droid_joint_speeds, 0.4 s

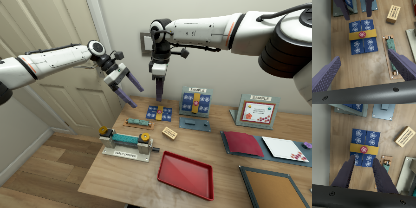R joints 111 1 -112 56 -60 85 148, 548 -7 134, 0 0 -100, -99 14 0, 44. L joints 95 33 -97 65 128 -75 109, 564 106 108, -8 -56 -82, -99 14 0, 118. Torso joints 301. Base. Head 1 44. Camera 152 2 454, 72 2 -69, 2 -100 0

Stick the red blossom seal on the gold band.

done
